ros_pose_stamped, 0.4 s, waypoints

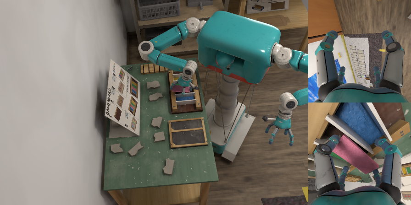R 313 -214 64, 11 -25 -96, 55 -79 27, 113, tips 0 -64 123, 53 0 124, 0 62 123, -53 0 125. L 399 419 145, 44 17 -88, -26 -92 -30, 124, tips 0 69 123, 68 0 123, 0 -69 123, -68 0 124. Base. Camera 1235 358 1509, -43 -38 -82, -54 84 -11
right_pose: {position: {x: 0.3131, y: -0.2141, z: 0.0640}, orientation: {x: 0.945, y: 0.296, z: 0.017, w: 0.138}}
right_gripper: {position: 0.1128}
right_thumb: {thumb_x: 0.0000, thumb_y: -0.0638, thumb_z: 0.1233}
right_index: {index_x: 0.0527, index_y: 0.0000, index_z: 0.1244}
right_middle: {middle_x: 0.0000, middle_y: 0.0624, middle_z: 0.1228}
right_ring: {ring_x: -0.0535, ring_y: 0.0000, ring_z: 0.1246}
left_pose: {position: {x: 0.3988, y: 0.4191, z: 0.1452}, orientation: {x: -0.957, y: 0.164, z: -0.207, w: 0.122}}
left_gripper: {position: 0.1237}
left_thumb: {thumb_x: 0.0000, thumb_y: 0.0685, thumb_z: 0.1234}
left_index: {index_x: 0.0684, index_y: 0.0000, index_z: 0.1235}
left_middle: {middle_x: 0.0000, middle_y: -0.0686, middle_z: 0.1228}
left_ring: {ring_x: -0.0675, ring_y: 0.0000, ring_z: 0.1237}
base: {forward: 0.0000, left: 0.0000, turn_left: 0.000}

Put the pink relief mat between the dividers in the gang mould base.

right_pose: {position: {x: 0.3132, y: -0.2141, z: 0.0551}, orientation: {x: 0.945, y: 0.296, z: 0.016, w: 0.138}}
right_gripper: {position: 0.0978}
right_thumb: {thumb_x: 0.0010, thumb_y: -0.0565, thumb_z: 0.1246}
right_index: {index_x: 0.0521, index_y: 0.0000, index_z: 0.1244}
right_middle: {middle_x: 0.0010, middle_y: 0.0518, middle_z: 0.1245}
right_ring: {ring_x: -0.0532, ring_y: 0.0000, ring_z: 0.1246}
left_pose: {position: {x: 0.3987, y: 0.4191, z: 0.1452}, orientation: {x: -0.957, y: 0.164, z: -0.207, w: 0.122}}
left_gripper: {position: 0.1236}
left_thumb: {thumb_x: 0.0000, thumb_y: 0.0691, thumb_z: 0.1225}
left_index: {index_x: 0.0683, index_y: 0.0000, index_z: 0.1235}
left_middle: {middle_x: 0.0000, middle_y: -0.0683, middle_z: 0.1229}
left_ring: {ring_x: -0.0672, ring_y: 0.0000, ring_z: 0.1235}
base: {forward: -0.0001, left: 0.0000, turn_left: 0.000}
